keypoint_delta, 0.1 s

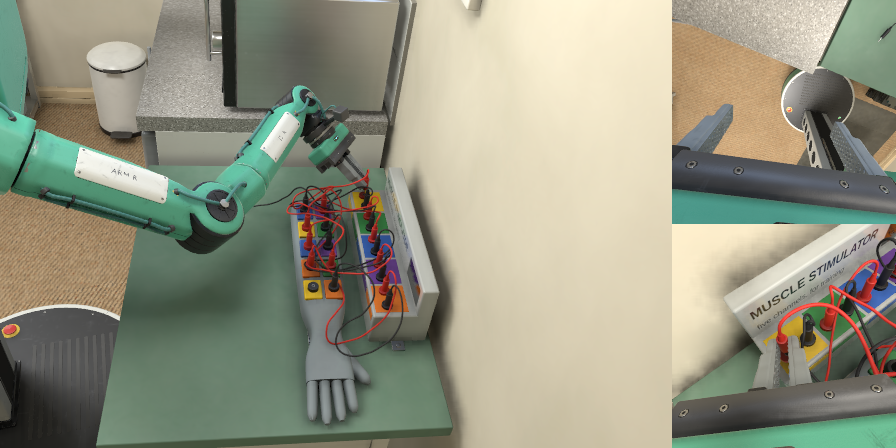R 134 816 1047, 73 61 -33, -41 -1 -91, 10. L -419 519 1311, 0 100 0, 30 0 -96, 110. Camera 931, 6 67 74, 100 -10 0

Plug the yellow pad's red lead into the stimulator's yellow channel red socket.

R499508500496500490504500508 L500500500
